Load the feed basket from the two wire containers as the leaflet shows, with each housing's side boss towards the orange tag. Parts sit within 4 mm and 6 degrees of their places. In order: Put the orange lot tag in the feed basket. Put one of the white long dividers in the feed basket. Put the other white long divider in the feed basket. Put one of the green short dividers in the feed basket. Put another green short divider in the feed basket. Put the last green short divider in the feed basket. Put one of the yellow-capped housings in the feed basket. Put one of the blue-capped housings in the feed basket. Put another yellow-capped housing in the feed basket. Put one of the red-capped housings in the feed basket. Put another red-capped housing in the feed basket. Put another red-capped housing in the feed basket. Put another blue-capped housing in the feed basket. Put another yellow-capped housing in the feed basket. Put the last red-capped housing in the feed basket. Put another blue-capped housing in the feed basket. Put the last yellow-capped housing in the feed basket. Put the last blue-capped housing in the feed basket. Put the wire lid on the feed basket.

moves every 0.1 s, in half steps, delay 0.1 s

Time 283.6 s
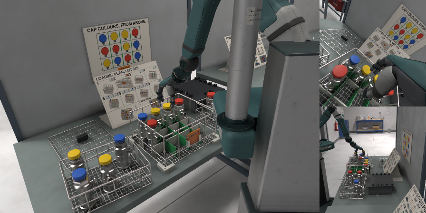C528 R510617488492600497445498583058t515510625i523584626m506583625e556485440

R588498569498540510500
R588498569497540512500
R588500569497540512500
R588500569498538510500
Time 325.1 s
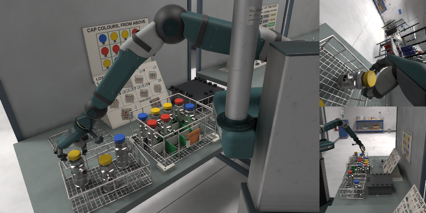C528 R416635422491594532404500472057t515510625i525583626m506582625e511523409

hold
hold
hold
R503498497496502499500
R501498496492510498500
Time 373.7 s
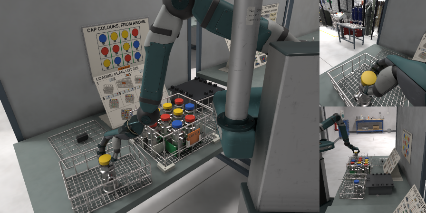C528 R448635414468588465425500567039t515518625i524573625m506571625e518507411

R495496497520474484500
R495496497520474486500m500498500
R497498497520474486500
R497498497521472489500
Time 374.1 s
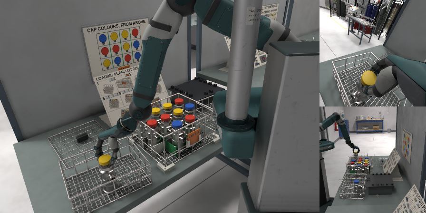C528 R448635414483595473415500553039t515518624i524573625m506572625e519506410

R497498497521470491500
R495498495521470491500
R497498495520470493500
R500500494520472495500
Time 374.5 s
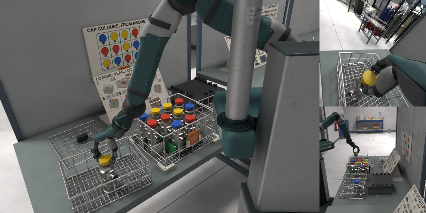C528 R448635414496599488405500530039t516518624i524574625m506571625e519505408

R498500493519472497500
R498500493521470497500
R500500494521470497500
R501500496519472499500
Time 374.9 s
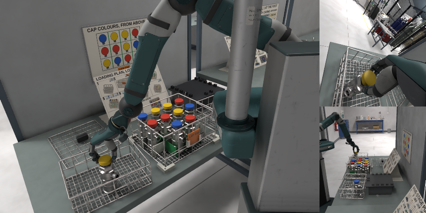C528 R447635413500600503400499508039t516519624i524574625m506571625e519505407

R501500496516476500500
R501500496511484499500
R500500498506492500500i499494499
Rt500508499
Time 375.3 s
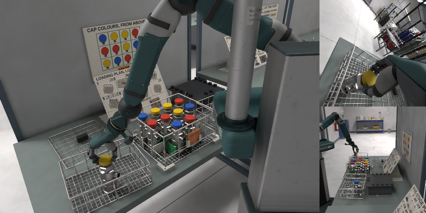C528 R447635413499599514400500493039t516519624i524574625m506571625e519505406

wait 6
Rt500514498i499491499m500496499
Rt501522495i498488497m500492497
Rt501523494i498487497m500491497
Rt501523494i498485497m500490497
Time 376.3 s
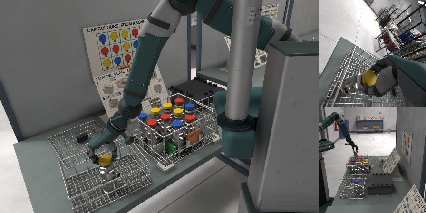C528 R447635413499599514400500493038t515519625i524574625m506571625e519505406

R500496500t501520496i499487498m500492498
R500492500t501516497i499489498m500494499
R500480500t501518496
R502462500t502520495i498487497m500492497
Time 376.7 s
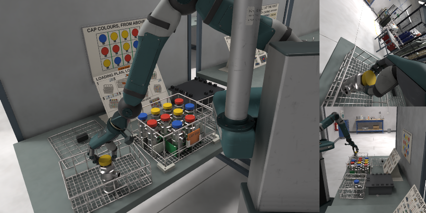C528 R447634413499599514400500493037t515519624i524573626m506570625e520504406

R502440500t502522495i498486497m500491497
R500422500t502523494
R500412498
R500408498
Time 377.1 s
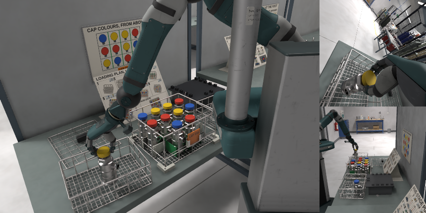C528 R447620413499599515400500493037t515520624i524573626m506570625e528493405

R500404500
R501402502
R509406506
R519418513500504500500
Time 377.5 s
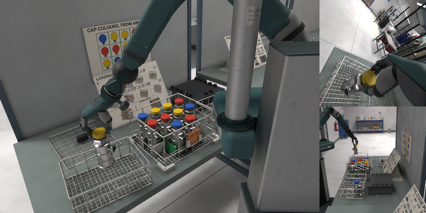C528 R448600413498599515400500493037t515520624i524573626m506570625e539482404

R538442530498508500500
R557466545499512498500
R572482557499516498500
R581492563500518500500
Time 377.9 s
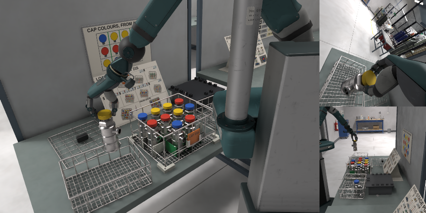C528 R457589420500599514400500500037t515520624i524573626m506570625e551475406

R584498566500520500500
R584498568498522500500
R585498571499522498500
R585498571500522498500
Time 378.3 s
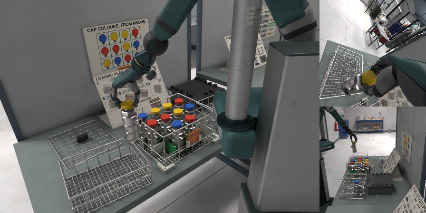C528 R475589434501599512401499515037t515520624i524573626m506570625e561470408

R585498571500524500500
R582498568500526500500
R572498559499522498500
R558498549500518498500
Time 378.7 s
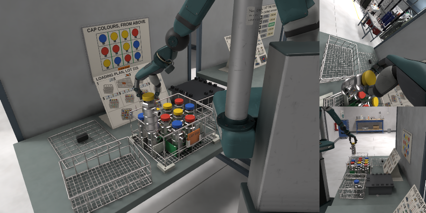C528 R493589447503599511405500533037t515520624i524573626m506570625e570468409

R537498534500512500500
R518500517t503523494i498485496
R506498508
R503498505
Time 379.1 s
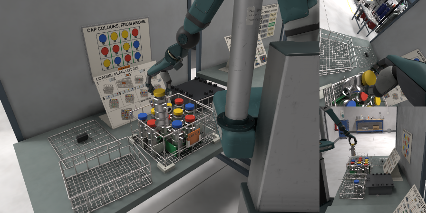C528 R500589452504599511408500539037t515520624i524573626m506570625e572467410

R501496502500500500500
hold
hold
hold
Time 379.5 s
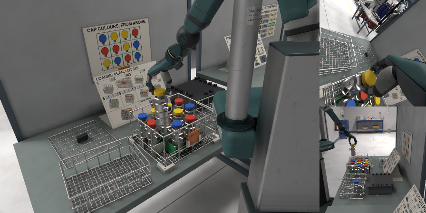C528 R500589453505599511408500539037t515520624i524573625m506570625e572467410

R502498500
hold
hold
hold
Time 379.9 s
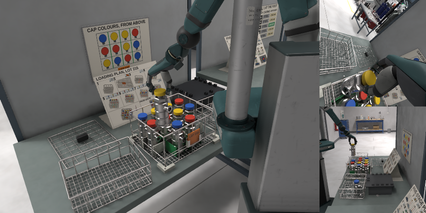C528 R500589453505599511408500539037t515520624i524573625m506570625e572467410

R501502502498504501500
R504508507495510503500
R507522514493514504500
R509536515492518506500
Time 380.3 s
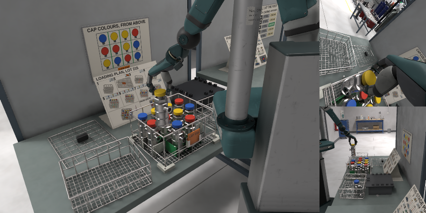C528 R500591454504600508410500544037t515520624i524573625m506570625e570468412

R507554512495514505500
R505570505
R501580502500502500500
R500582500
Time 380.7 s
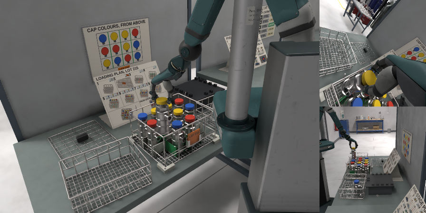C528 R501604456502600505414499551037t515520624i524573625m506570625e558474421

R500582500
R502580499
R502572499
R500560498
